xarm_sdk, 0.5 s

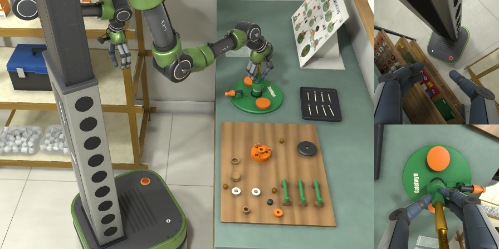R 577 -130 949, 0 0 -100, -99 10 0, 12, tips 0 -15 144, 12 14 147, -12 14 146. L 116 189 961, -9 -39 -92, -24 90 -36, 49, tips 0 34 146, 12 -32 146, -12 -33 147. Base. Camera -351 -1330 2118, 33 64 -69, 89 -46 -1
right.set_servo_cartesian([576.7, -130.4, 948.7, 180.0, 0.1, -95.8])
right.set_gripper_position(80)
right.move_thumb(0.0, -15.3, 144.4)
right.move_index(11.5, 13.5, 146.8)
right.move_middle(-11.5, 13.6, 146.2)
left.set_servo_cartesian([116.5, 189.2, 961.1, -158.5, -10.4, -168.9])
left.set_gripper_position(332)
left.move_thumb(0.0, 33.7, 145.6)
left.move_index(11.5, -32.4, 146.2)
left.move_middle(-11.5, -32.9, 146.7)
base.move(0.0, 0.0, 0.0)

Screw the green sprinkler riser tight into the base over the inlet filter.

right.set_servo_cartesian([578.0, -130.1, 927.2, 177.3, -1.2, -95.8])
right.set_gripper_position(0)
right.move_thumb(0.0, -1.7, 138.7)
right.move_index(11.5, 0.6, 141.8)
right.move_middle(-11.5, 2.7, 142.1)
left.set_servo_cartesian([116.3, 189.2, 961.2, -158.5, -10.3, -168.9])
left.set_gripper_position(336)
left.move_thumb(0.0, 34.0, 145.6)
left.move_index(11.5, -32.7, 146.2)
left.move_middle(-11.5, -33.5, 146.7)
base.move(0.1, 0.1, 0.0)
